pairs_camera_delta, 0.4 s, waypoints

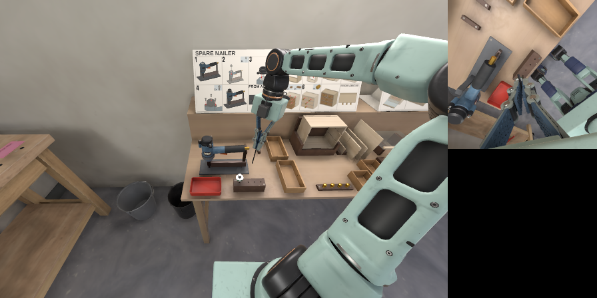R 131 -18 613, -11 80 59, 79 43 -43, 3. Base. Camera 1472, 0 -72 -70

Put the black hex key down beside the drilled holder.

position x=+48 y=+69 z=+28 rotation rx=-2.6 ry=+4.1 rz=+4.9 grip=-3 | base forward=+0 left=+0 turn_left=+0.0
